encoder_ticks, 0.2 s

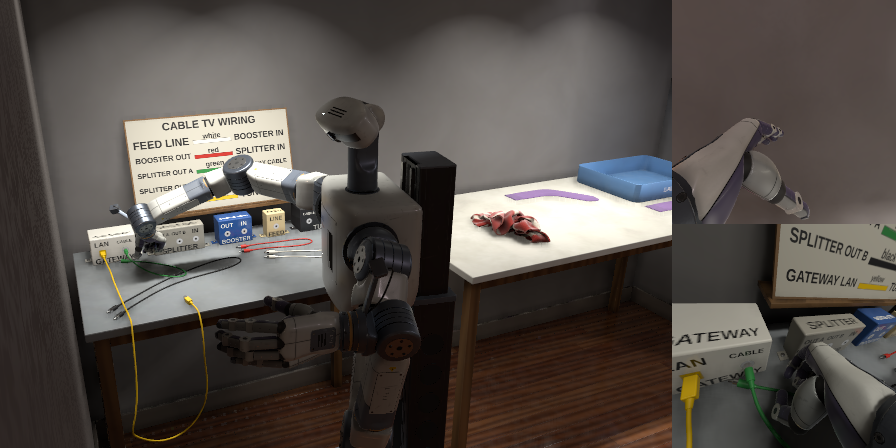R joints 93 54 -117 63 -119 81 -35, 608 -614 28, 33 -19 -93, -50 -87 0, 8, tips 17 31 107, 18 64 108, 7 44 74, -10 40 66, -22 39 59. L joints 19 35 71 125 78 -90 68, 370 502 385, 75 -66 1, -66 -75 -9, 96, tips 15 12 123, 21 -106 124, 4 -106 125, -13 -107 122, -28 -104 102. Torso joints 592. Base. Camera 441 1343 849, -22 -91 -36, -97 24 0
3101,2664,721,2761,690,2965,1649,8,17,31,107,18,64,108,7,44,74,-10,40,66,-22,39,59,2261,2445,2854,3465,2940,1025,2822,96,15,12,123,21,-106,124,4,-106,125,-13,-107,122,-28,-104,102,592,0,0,2048

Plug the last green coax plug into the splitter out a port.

3099,2663,721,2761,689,2963,1651,9,17,30,107,18,63,108,6,44,73,-10,40,66,-22,39,59,2261,2445,2854,3465,2939,1025,2822,96,15,12,123,21,-106,124,4,-106,125,-13,-107,122,-28,-104,102,592,0,0,2048
